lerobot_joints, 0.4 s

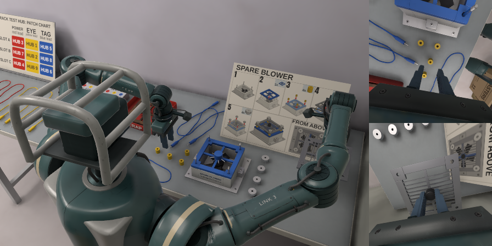R joints 101 35 -102 50 -79 91 -89, 608 -335 145, 1 1 -100, 97 22 1, 22. L joints 114 43 -116 117 -79 74 -10, 400 166 93, 0 0 -100, -98 -21 0, 34. Torso joints 366. Base. Camera -224 -486 968, 56 50 -66, 62 -78 -7
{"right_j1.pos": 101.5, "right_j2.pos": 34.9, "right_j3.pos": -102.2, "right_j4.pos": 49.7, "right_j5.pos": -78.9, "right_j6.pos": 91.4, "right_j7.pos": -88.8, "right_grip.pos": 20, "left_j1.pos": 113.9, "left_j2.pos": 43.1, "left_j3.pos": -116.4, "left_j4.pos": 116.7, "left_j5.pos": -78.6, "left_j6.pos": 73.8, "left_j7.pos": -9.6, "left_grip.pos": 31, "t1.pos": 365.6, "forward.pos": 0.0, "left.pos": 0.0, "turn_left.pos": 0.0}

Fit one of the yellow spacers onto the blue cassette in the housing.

{"right_j1.pos": 101.5, "right_j2.pos": 34.9, "right_j3.pos": -102.2, "right_j4.pos": 49.8, "right_j5.pos": -78.9, "right_j6.pos": 91.4, "right_j7.pos": -88.7, "right_grip.pos": 12, "left_j1.pos": 109.9, "left_j2.pos": 42.9, "left_j3.pos": -118.5, "left_j4.pos": 116.8, "left_j5.pos": -83.4, "left_j6.pos": 70.6, "left_j7.pos": -8.5, "left_grip.pos": 31, "t1.pos": 365.6, "forward.pos": -0.1, "left.pos": -0.1, "turn_left.pos": 0.0}
